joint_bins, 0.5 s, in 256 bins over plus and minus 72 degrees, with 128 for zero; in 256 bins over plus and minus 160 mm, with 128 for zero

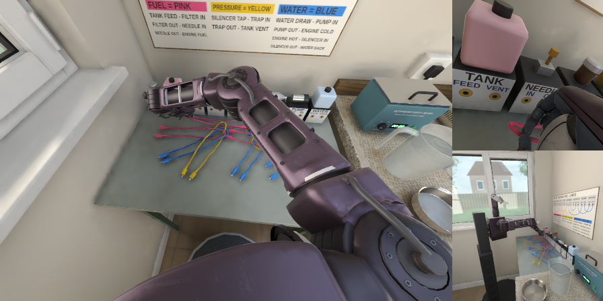R joints 89 1 -116 59 -118 75 -50, 640 -6 46, 21 14 -97, 56 -83 0, 0, tips 15 32 91, 17 45 92, 5 38 52, -8 35 47, -18 35 43. Torso joints 639. Base. Head -18 56. Camera 119 -23 528, 53 -17 -83, -31 -95 0

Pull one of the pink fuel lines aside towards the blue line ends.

128 128 128 128 128 128 128 0 128 128 128 128 128 128 128 128 128 127 129 128 128 128 128 128 128 128 128 128 128
